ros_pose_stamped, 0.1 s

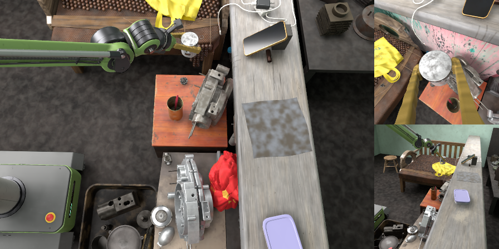R 884 518 770, 54 45 -71, 64 -77 0, 66. Camera 874 -123 1648, 0 34 -94, 100 1 1
pose: {position: {x: 0.8845, y: 0.5183, z: 0.7699}, orientation: {x: -0.868, y: -0.316, z: -0.360, w: 0.128}}
gripper: {position: 0.0664}

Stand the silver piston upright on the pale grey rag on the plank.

pose: {position: {x: 0.9141, y: 0.4870, z: 0.8043}, orientation: {x: -0.872, y: -0.301, z: -0.366, w: 0.123}}
gripper: {position: 0.0570}
